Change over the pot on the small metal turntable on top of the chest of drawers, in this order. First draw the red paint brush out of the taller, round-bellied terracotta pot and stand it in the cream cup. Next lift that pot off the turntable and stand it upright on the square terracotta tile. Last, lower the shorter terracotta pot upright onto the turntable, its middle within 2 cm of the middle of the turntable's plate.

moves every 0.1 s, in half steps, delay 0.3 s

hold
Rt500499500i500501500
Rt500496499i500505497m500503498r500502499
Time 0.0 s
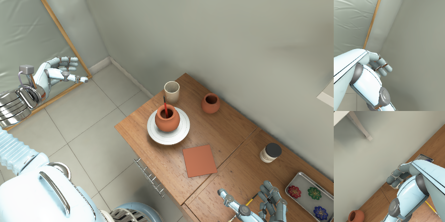C559 R537626267467534588589543517108t516523626i525655627m507655627r489656622l472656603e526650171 L417614361578548540554480418108t516477626i525345627m506345627r489344622l472344603e337619318

Rt500491497i500510494m500508496r500506497l500503498
Rt500489494i500513491m500513492r500511494l500507493
Rt500491494i500510493m500512492r500512492l501507493
Rr500509493l500506493
Rt500497498r500505496l500506493
hold
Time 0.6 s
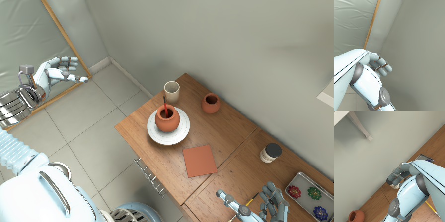C559 R537626267467534588589543517108t516515624i525665622m507663623r489662620l472658601e526650171 L417614361578548540554480418108t516477626i525345627m506345627r489344622l472344603e337619318

hold
hold
Lr500512503l500503502
Lr499548501l502530515
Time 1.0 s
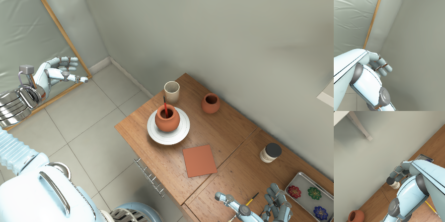C559 R537626267467534588589543517108t516510620i525670618m507670618r488671613l472665593e526650171 L417614361578548540554480418108t516477626i525345627m506345627r489344622l472344603e337619318

Li501500500r500579478l507571508
Lr501576450l509587473
Lr501544452l505561449
Lr502514471l502525457
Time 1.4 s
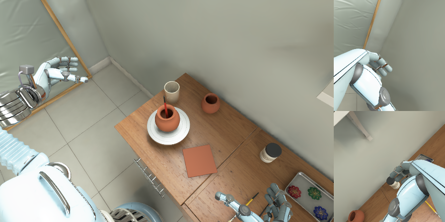C559 R537626267467534588589543517108t516510620i525670618m507670618r488671613l472667591e526650171 L417614361578548540554480418108t516477626i525345627m506345627r488361626l472352609e337619318

Lr501502495l501504480
Lr501501497l502501496
Ll502500497
Lt500499500i500501500m500501500l501499495
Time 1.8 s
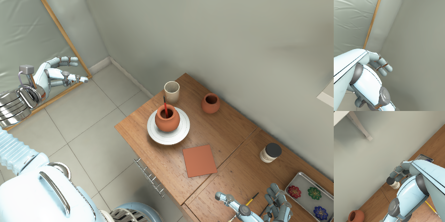C559 R537626267467534588589543517108t516510620i525670618m507670618r488671613l472667591e526650171 L417614361578548540554480418108t516478627i526345627m506345627r489436575l479439572e337619318

L508502503497504503500t500492502i500512500m500512500r500500498e503494497
L522506510492510507500t500490502e507486496
L537510515488516510500t500490500i500512500m500512500e518482508
L551514519486522515500t500489499i500512500m500512500e531486529
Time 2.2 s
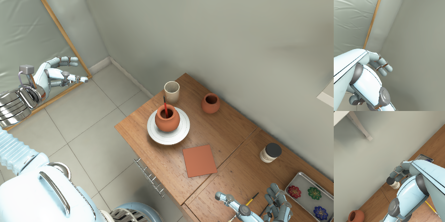C559 R537626267467534588589543517108t516510620i525670618m507670618r488671613l472667591e526650171 L418614361578548539554480418108t516476626i526346627m506346627r491437572l479439565e337619318

L559518523485526516500t500489499i500512500m500512500e537488537
L564520524483528514500i500512500m500512500
L564522521485530513500t500495499i500512500m500512500
L565524520487532509500t500495499i500512500m500512500
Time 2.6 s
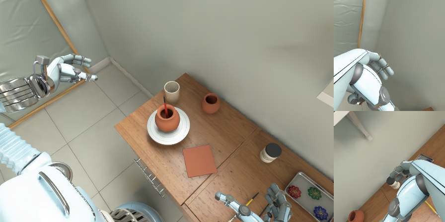C559 R537626267467534588589543517108t516510620i525670618m507670618r488671613l472667591e526650171 L427618364577559523544477413084t516463627i526363627m506363627r491437571l479439563e341616320

L565528520488532505500t500492500i500512500m500512500
L563532517492534499500t500489500i500512500m500512500
L561536513495534494500t500489500i500512500m500512500
L556538510496534490500t500488499i500505500m500505500
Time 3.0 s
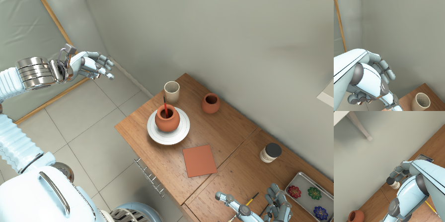C559 R537626267467534588589543516108t516510620i525670618m507670618r488671613l472667591e526650171 L442624368574568498526469408062t516457628i526378627m506378627r491437571l479439563e349612325

L549538508498532483500t500488499i500504500m500504500
L545540503502530477500t500489499
L541540496503530476500t500490501e532662594
L536538495503526473500t500498500i500503500m500503500l501500499e530654562
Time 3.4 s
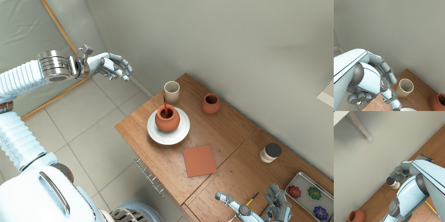C559 R537626267467534588589543517108t516510620i525670618m507670618r488671613l472667591e526650171 L454632370573564476500465406036t516443628i526390627m506389627r491437571l479439563e352616332

L526534493505520472500t500492498i499506499m500506498r500500497l501500496
L520534493506520471500t500498501i499500500m501500500r500500501l501500500
L516534491506518468500t500497501i500498500r500500501
L515534490505516466500m500497501
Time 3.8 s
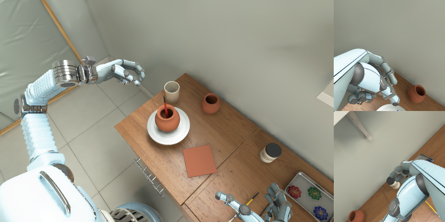C559 R537626267467534588589543517108t516510620i525670618m507670618r488671613l472667591e526650171 L463640369577550461474469408024t516433628i526393627m506392627r491437571l479439563e357648349

L514532488505516469500
L511530488505514469500
L508526491506512471500
L506524492505510475500
